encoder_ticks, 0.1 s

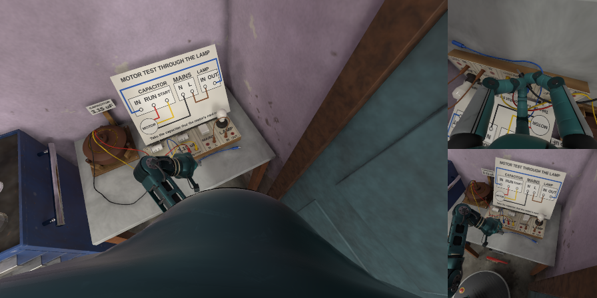R joints -46 7 99 -54 -109 -58, 431 169 80, 48 -1 -88, -11 99 -7, 0, tips 0 -1 144, 10 6 150, -11 6 150. Torso joints 741. Camera 96 5 818, 49 4 -87, 8 -100 0
1525,2123,3177,1439,807,1390,0,0,-1,144,10,6,150,-11,6,150,741

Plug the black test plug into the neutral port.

1632,2116,3242,1562,809,1490,8,0,4,141,-15,-8,131,14,-8,132,741
